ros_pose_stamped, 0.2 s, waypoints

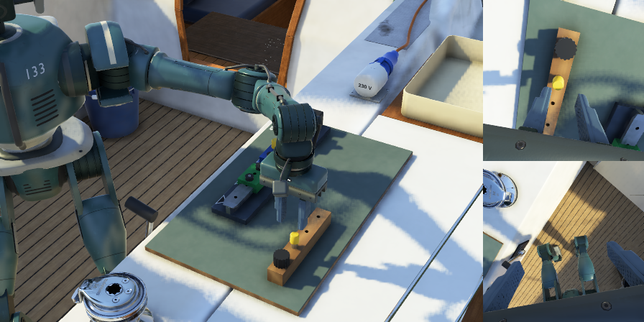R 449 -72 344, 0 0 -100, 0 -100 0, 110. L 509 464 104, 0 0 -100, -75 -67 1, 33. Base. Camera 1438 111 956, -78 22 -59, 29 96 -3
right_pose: {position: {x: 0.4488, y: -0.0724, z: 0.3440}, orientation: {x: 1.000, y: 0.000, z: 0.000, w: 0.000}}
right_gripper: {position: 0.1100}
left_pose: {position: {x: 0.5095, y: 0.4645, z: 0.1040}, orientation: {x: 0.912, y: -0.409, z: -0.001, w: 0.003}}
left_gripper: {position: 0.0327}
base: {forward: 0.0000, left: 0.0000, turn_left: 0.000}

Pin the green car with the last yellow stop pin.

right_pose: {position: {x: 0.4488, y: -0.0723, z: 0.3438}, orientation: {x: 1.000, y: 0.000, z: 0.000, w: 0.000}}
left_pose: {position: {x: 0.5216, y: 0.4659, z: 0.0965}, orientation: {x: 0.912, y: -0.409, z: 0.001, w: -0.002}}
